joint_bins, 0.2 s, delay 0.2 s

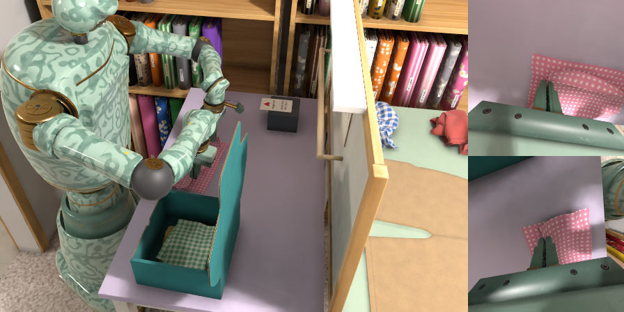R joints 94 23 -100 109 -121 95 156, 399 -47 45, -14 3 -99, -98 15 14, 3. L joints 73 38 -74 117 114 -121 106, 419 141 46, -6 -1 -100, -17 -99 2, 3. Torso joints 249. Base. Camera 669 -945 944, -12 74 -66, 99 16 0

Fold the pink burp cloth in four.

126 127 126 127 123 126 129 14 124 127 129 125 122 129 123 0 128 128 128 128
